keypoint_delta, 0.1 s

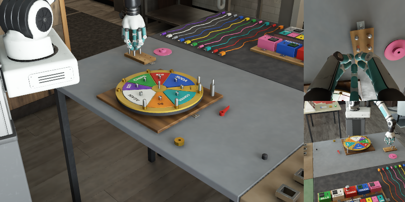R -95 653 1651, 0 100 -1, 94 0 -33, 17, tips 0 -17 147, 16 -6 147, 10 13 146, -9 13 146, -16 -5 147. Base. Camera 725, -1 50 87, 100 2 0

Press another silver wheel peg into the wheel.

R499517523502499502494500505i500500500m499500500r500500500l500499500 B500500500
